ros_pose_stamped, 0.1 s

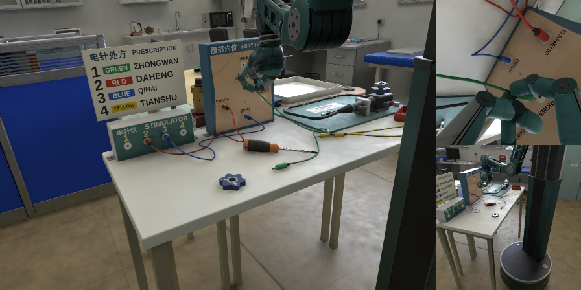R 212 -410 134, 30 -46 -84, 45 -71 54, 16, tips 0 30 106, 9 5 138, -8 5 137. Base. Camera 231 481 348, 11 -92 -39, -99 -8 -7
pose: {position: {x: 0.2120, y: -0.4101, z: 0.1341}, orientation: {x: 0.920, y: 0.270, z: 0.082, w: 0.272}}
gripper: {position: 0.0165}
thumb: {thumb_x: 0.0000, thumb_y: 0.0298, thumb_z: 0.1061}
index: {index_x: 0.0093, index_y: 0.0054, index_z: 0.1376}
middle: {middle_x: -0.0078, middle_y: 0.0045, middle_z: 0.1369}
base: {forward: 0.0000, left: 0.0000, turn_left: 0.000}

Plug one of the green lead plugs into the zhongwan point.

pose: {position: {x: 0.2138, y: -0.4125, z: 0.1330}, orientation: {x: 0.919, y: 0.274, z: 0.083, w: 0.271}}
gripper: {position: 0.0011}
thumb: {thumb_x: 0.0000, thumb_y: 0.0297, thumb_z: 0.1062}
index: {index_x: 0.0024, index_y: 0.0004, index_z: 0.1332}
middle: {middle_x: 0.0012, middle_y: -0.0004, middle_z: 0.1299}
